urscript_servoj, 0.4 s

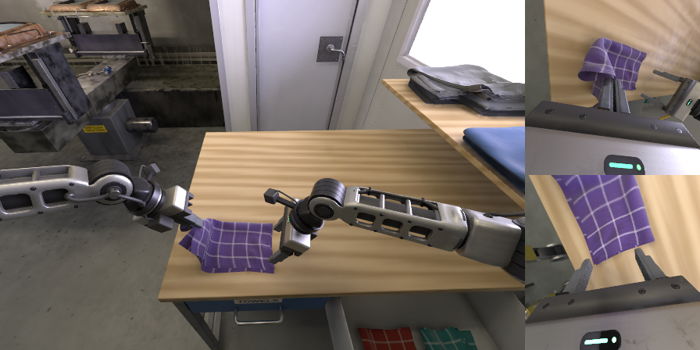R joints 54 35 -81 102 64 -60 -15, 410 -35 862, 10 41 -91, 98 -18 3, 76. L joints 79 59 -103 112 -97 42 54, 426 156 921, 20 -46 -87, -2 -89 46, 2. Torso joints 482. Base. Head 0 43. Camera 123 0 1360, 73 0 -68, 0 -100 0
servoj([0.9483, 0.6041, -1.4116, 1.7837, 1.1113, -1.0540, -0.2566]) # right
rq_move(78) # right
servoj([1.3762, 1.0242, -1.7978, 1.9517, -1.6890, 0.7356, 0.9354]) # left
rq_move(250) # left
set_torso([0.482])
set_base([0.000, 0.000, 0.0000])
set_head([-0.0017, 0.7504])

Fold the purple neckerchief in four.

servoj([0.8147, 0.8823, -1.3814, 2.1035, 0.8546, -0.9010, -0.0978]) # right
rq_move(85) # right
servoj([1.4254, 0.8848, -1.8132, 1.9733, -1.8572, 0.8954, 1.1726]) # left
rq_move(255) # left
set_base([0.000, 0.000, 0.0001])
